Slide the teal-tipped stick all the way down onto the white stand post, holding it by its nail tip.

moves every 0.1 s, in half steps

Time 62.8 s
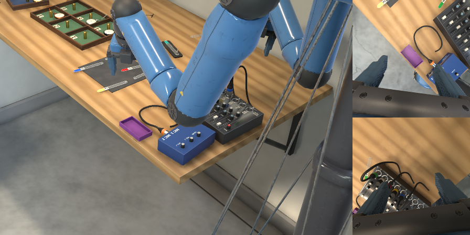C537 R576710621489599512599511501094e603677542 L482702564506597525599499484094e519671485

hold
B500503496
B499511487
B498522476
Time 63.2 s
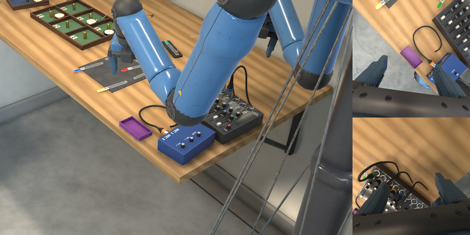C537 R578710620489599511599512498094e603677540 L482702565506597525598499481094e518671485

B497533465
B497541455
B496547448
B496551443
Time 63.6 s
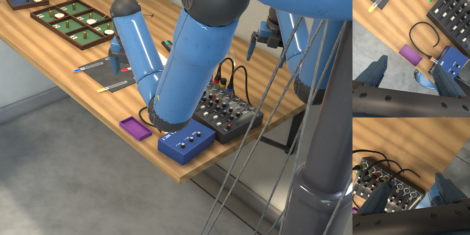C537 R586710603491599513598511484094e600677523 L483702563510597524594499467094e508671480

B497553441
B498552442
B497547446
B497541453
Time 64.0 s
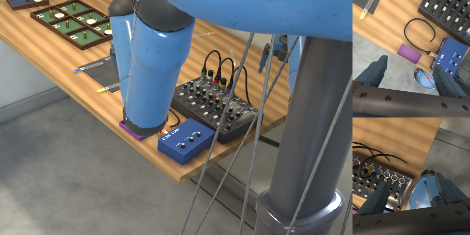C537 R593710583493599515594511467094e593677501 L484702562514597522587498451094e494671475

B498534462
B498525472
B498513485
B500504494
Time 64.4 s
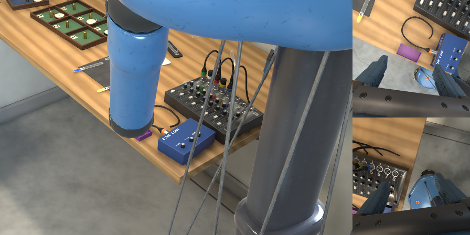C537 R594709575495599515591511461094e587677491 L484702561516597521584498445094e487671474

B502503495
B503508489
B505514482
B507518476
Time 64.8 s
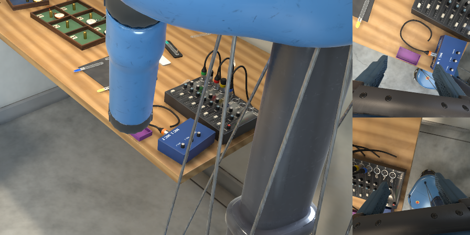C537 R596710573494599515589512457094e585677490 L487702564516597520581499442094e485671476

B509523471
B510527464
B513531458
B515534452
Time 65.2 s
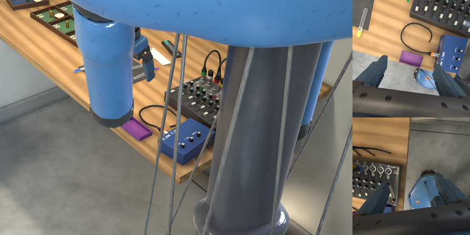C537 R596710565497599516584511447094e577677484 L486702569518597518574499433094e476671482

B516538447
B518541443
B520545438
B521548433
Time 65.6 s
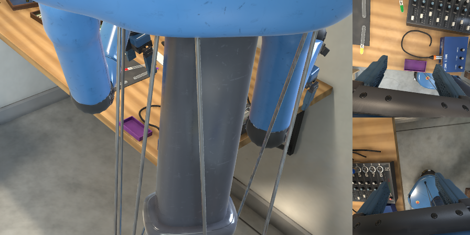C537 R597710554500599516572512432094e563677478 L489702578521597514560499420094e463671493

B522550430
B524552428
B525554424
B525556421
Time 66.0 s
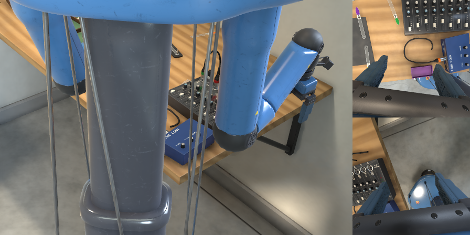C537 R593710540503599516555511417094e544677474 L494702588524597509540499408094e450671511

B526557419
B527558419
B527559418
B527560417
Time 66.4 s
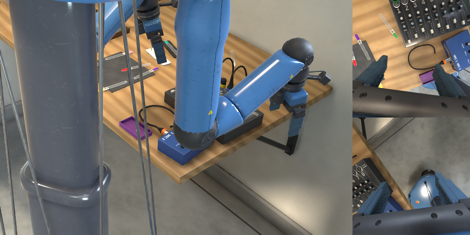C537 R586710525507599515532512406094e522677474 L502702597526597503516499401094e440671534

B527559417
B528558418
B527557419
B526557420
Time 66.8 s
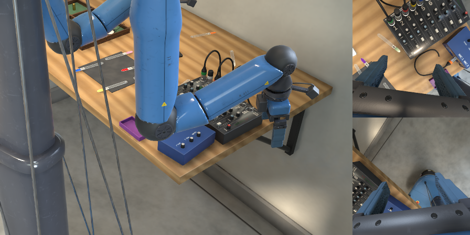C537 R577710515511599513511511401094e501677480 L511702603526597497493499400094e437671559

B525556422
B524553426
B523551429
B522549432
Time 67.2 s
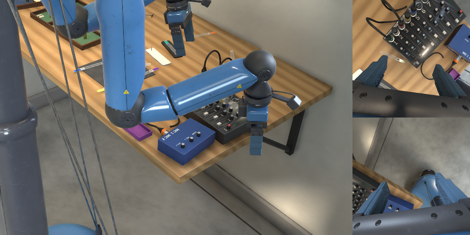C537 R564710505513599509485511402094e483677490 L523702608524597490468499405094e439671581

B520546436
B518543440
B517540444
R500500498 B516536449
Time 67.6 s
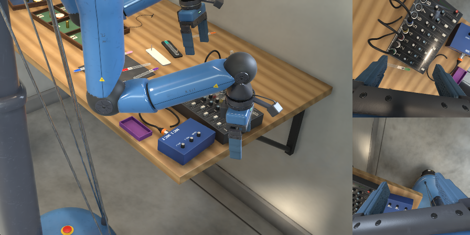C537 R554710501515599507467511406094e471677501 L532702609522597486451499413094e445671599

B514532455
B511529461
B510525466
B508520472
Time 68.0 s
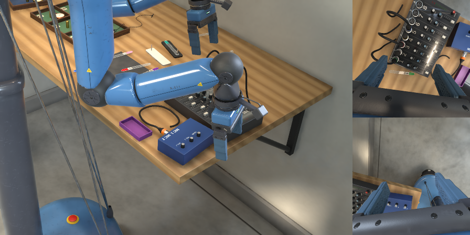C537 R547710499515599505457511410094e464677509 L538702609520597484442498418094e450671610

B506516478
B504511485
B503506491
hold
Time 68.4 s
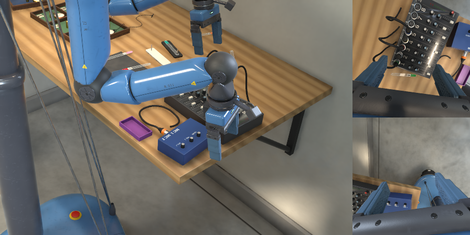C537 R544710498516599504453511413094e461677513 L540702609519597483438498422094e453671614

hold
hold
hold
hold
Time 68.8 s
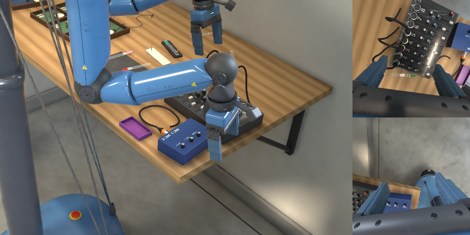C537 R544710498516599504453511413094e461677513 L540702608519597483438499422094e453671614

hold
hold
hold
hold
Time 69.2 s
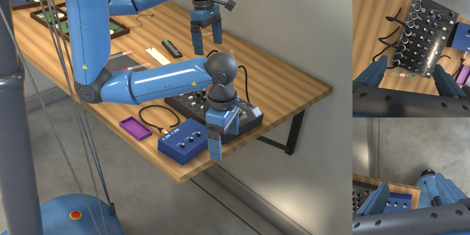C537 R544710498516599504453511413094e461677513 L540702609519597483438499421094e453671614

L497500510502502500500
L492500526502504500500
L487500547504506502500
L484500567506510502495
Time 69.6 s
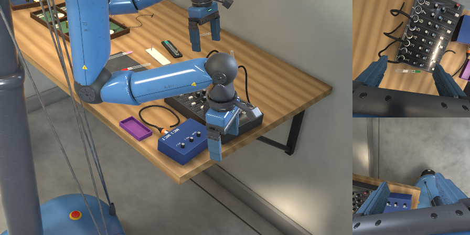C537 R544710498516599504453511413094e461677513 L538702616518597485435500424094e453671615

L481500583506512502500
L478502593508514504493
L476504595508516504500
L476506597508516504497
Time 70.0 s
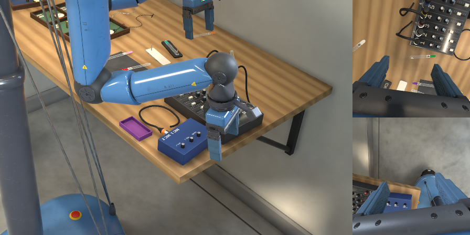C537 R544710498516599504453511413094e461677513 L533703637514598487427502432084e452671621

L476508597510514505500
L476510597510514505500
L476514595508516506500
L476520595508514506495
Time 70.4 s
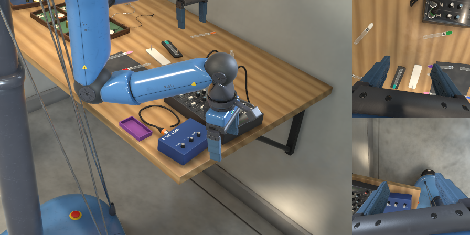C537 R544710498516599504453511413094e461677513 L528706658508599492419502441079e453669628

L478526593508514504500
L479530591508516504500
L479538587508516504500
L479546583508514504495
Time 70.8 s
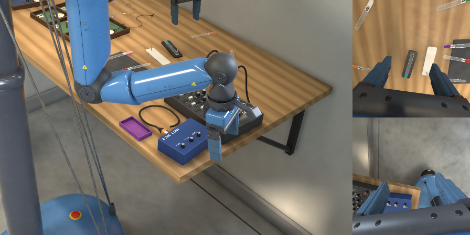C537 R544710498516599504453511413094e461677513 L523714678504600496413502451074e455667635

L480556575506514506500
L484562567506512504500
L487562555506510502500
L489556543504506502500
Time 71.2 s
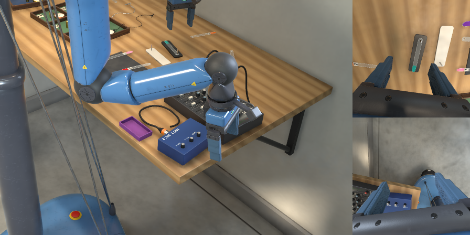C537 R544710498516599504453511413094e461677513 L519727692500600499409500459074e457664642

L494542526504504502500
L497526514502502500497
L500512504
L500502500500500500497
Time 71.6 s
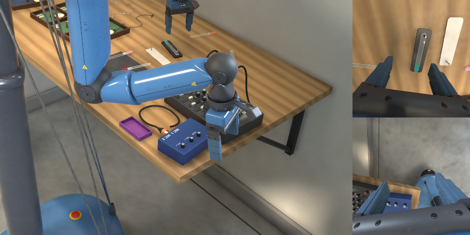C537 R544710498516599504453511413094e461677513 L519733695500600500408500460074e458662644

L500500500500500500497
L500500500
hold
hold
L494504504500498500494
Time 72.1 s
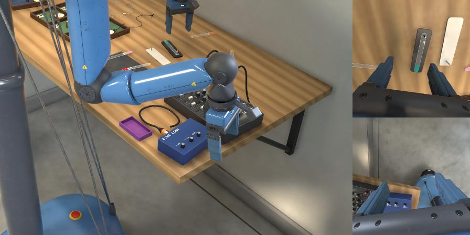C537 R544710498516599504453511413094e461677513 L519733695500600500408500460071e458662644

L485510511500498500477
L475518519500498498500
L469524524500496498485
L471526524
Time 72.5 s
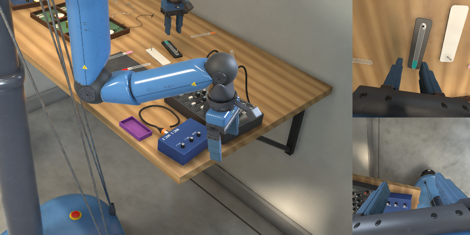C537 R544710498516599504453511413094e461677513 L514737699501600500409500458036e456663646

L475526521502498500493
L483526513
L485524509500500500494
L490522507
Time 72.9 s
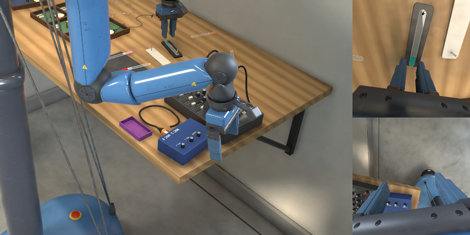C537 R544710498516599504453511413094e461677513 L509743703501600500409501458023e455663647

L492522506
L494520504
L498518504
L500516502
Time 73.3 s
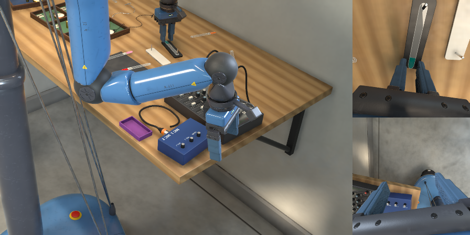C537 R544710498516599504453511413094e461677513 L508748703501600500409501458023e455661649

L500514500
L500510500
L500506500
hold
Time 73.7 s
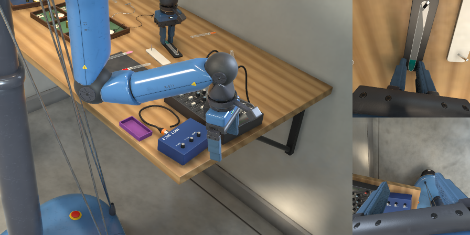C537 R544710498516599504453511413094e461677513 L508750703501600500409501458023e456660650

hold
L500500500500500500497
hold
L500500500500500500497
hold
L500500500500500500497
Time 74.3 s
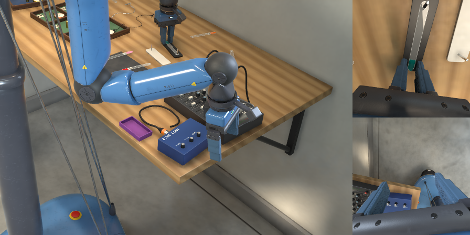C537 R544710498516599504453511413094e461677513 L508750703500600500409501458020e456660650

L500500500500500500497
hold
L500500500500500500497
hold
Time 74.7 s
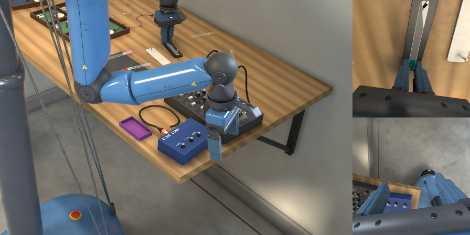C537 R544710498516599504453511413094e461677513 L508750703500600500409500458014e456660650

L500500500500500500497
hold
L500500500500500500497
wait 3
L500494500500500500497
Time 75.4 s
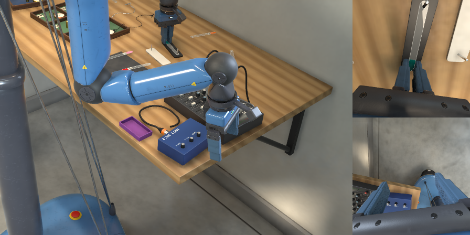C537 R544710498516599504453511413094e461677513 L508750703500600500409500458012e456660650

L500488500
L498480500
L498474500
L500470498
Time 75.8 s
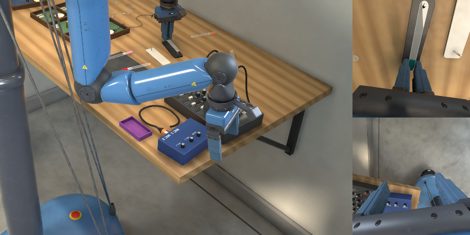C537 R544710498516599504453511413094e461677513 L508745703500600500409500458012e455662649

L500470498
L500474500
L500480500
L500488500
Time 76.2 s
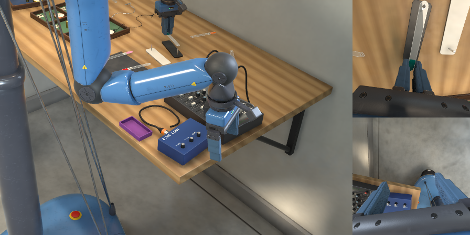C537 R544710498516599504453511413094e461677513 L508739703500600500409500458012e454663647

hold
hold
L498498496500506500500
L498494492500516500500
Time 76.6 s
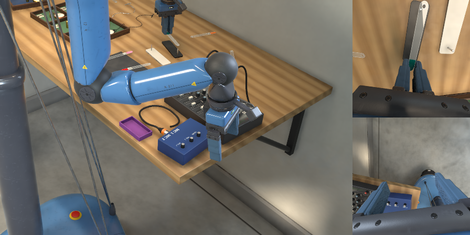C537 R544710498516599504453511413094e461677513 L508739703500600500408500461012e453663647

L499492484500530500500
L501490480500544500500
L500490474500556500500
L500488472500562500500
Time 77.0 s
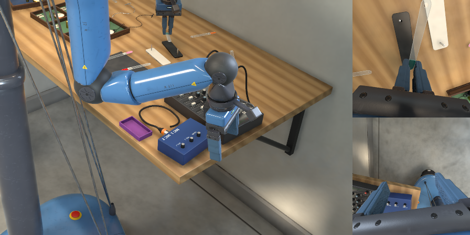C537 R544710498516599504453511413094e461677513 L508737698500600500400500497012e451666643

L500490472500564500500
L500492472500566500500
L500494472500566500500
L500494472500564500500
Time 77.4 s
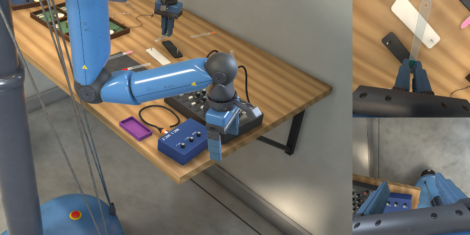C537 R544710498516599504453511413094e461677513 L508735692501600500411500546012e449668639

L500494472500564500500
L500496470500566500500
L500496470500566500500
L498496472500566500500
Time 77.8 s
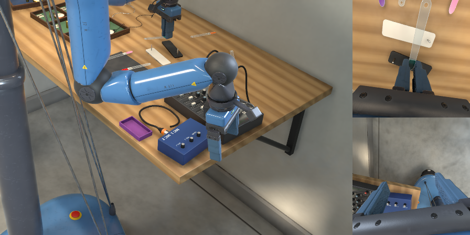C537 R544710498516599504453511413094e461677513 L508734685501600500444500583012e446670634

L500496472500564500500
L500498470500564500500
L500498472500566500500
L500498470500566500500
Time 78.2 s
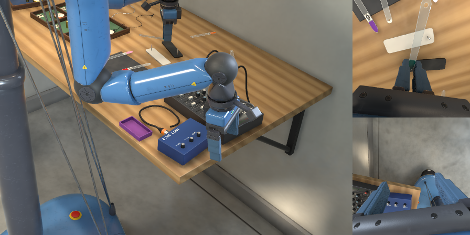C537 R544710498516599504453511413094e461677513 L508734679501600500492500600012e444672631

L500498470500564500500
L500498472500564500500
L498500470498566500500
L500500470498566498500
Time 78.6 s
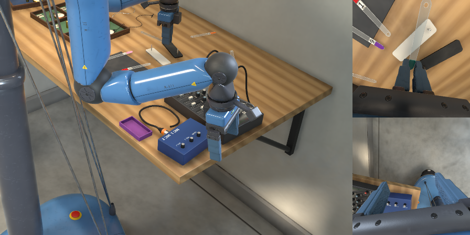C537 R544710498516599504453511413094e461677513 L508733672501600499541500591012e442673628

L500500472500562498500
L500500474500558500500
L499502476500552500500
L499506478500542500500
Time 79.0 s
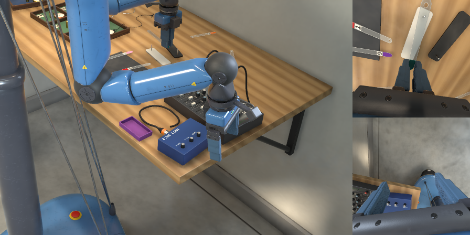C537 R544710498516599504453511413094e461677513 L508734666501600499575500566012e440674625

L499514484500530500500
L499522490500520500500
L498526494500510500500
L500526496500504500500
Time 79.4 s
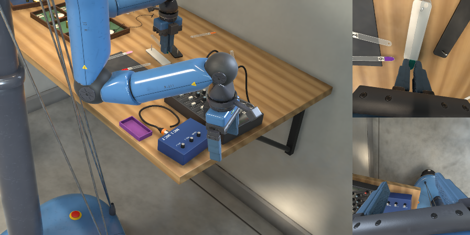C537 R544710498516599504453511413094e461677513 L508739664501600499583500556012e439675624

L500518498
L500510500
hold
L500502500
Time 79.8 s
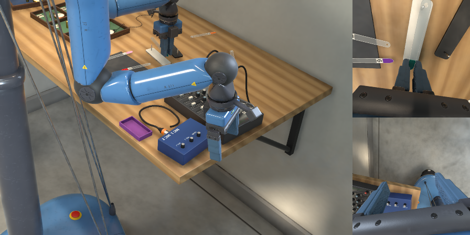C537 R544710498516599504453511413094e461677513 L508741664501600499583500555012e439674624

L500500500
hold
hold
hold
L500500500496500498500
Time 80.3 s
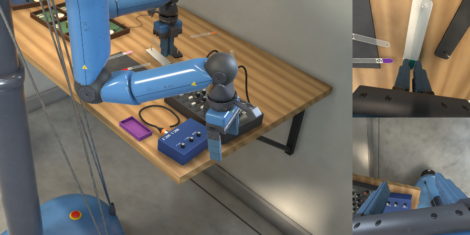C537 R544710498516599504453511413094e461677513 L508741664501600498583500555012e439674624

L500500500490500493500
L498498502487500489500
L498498502483500489500
L500500502485500491500
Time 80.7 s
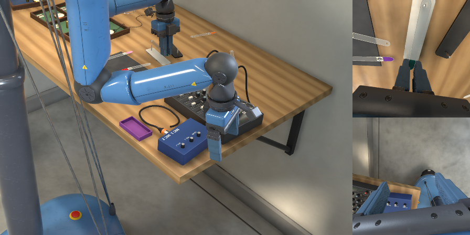C537 R544710498516599504453511413094e461677513 L508741664508599487583500555012e438675625

L500500502490500493500
L500500500494500496500
hold
L500498500
hold
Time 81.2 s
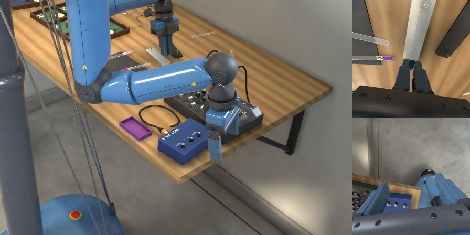C537 R544710498516599504453511413094e461677513 L508741664511598484583500555012e438674626

hold
L498502500
L498504500
L500508500
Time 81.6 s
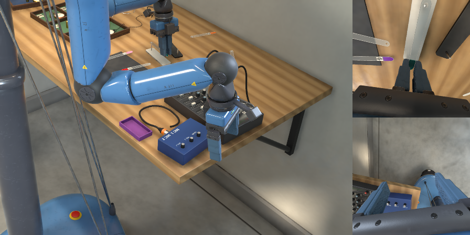C537 R544710498516599504453511413094e461677513 L508741664511598484583500555012e438674626

L500512500
L500512500
L500510500
hold
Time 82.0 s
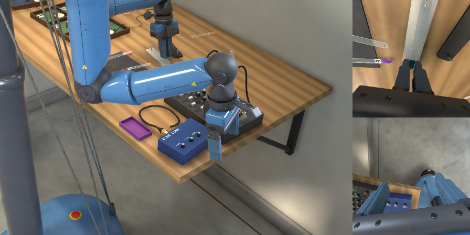C537 R544710498516599504453511413094e461677513 L508744664511598484583500555012e438674626

hold
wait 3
L500502498
L500504498
L500504500
